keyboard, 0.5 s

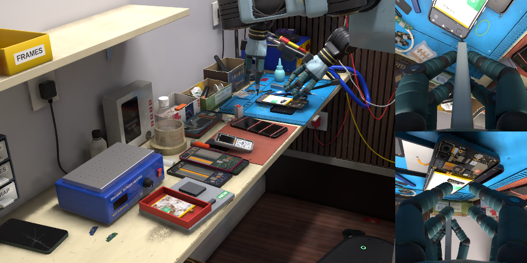R 272 584 1545, -70 71 5, -7 0 -100, 19, tips 19 -18 131, 19 18 131, -19 18 131, -19 -18 131. L 147 549 1584, -14 99 1, -3 1 -100, 7, tips 19 13 131, 19 -10 131, -19 -5 130, -19 5 130. Base. Camera 645, -2 42 91, 100 5 0

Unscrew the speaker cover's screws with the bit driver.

R> d2 f20 s2 x1 L> x7 index 0 1 -1
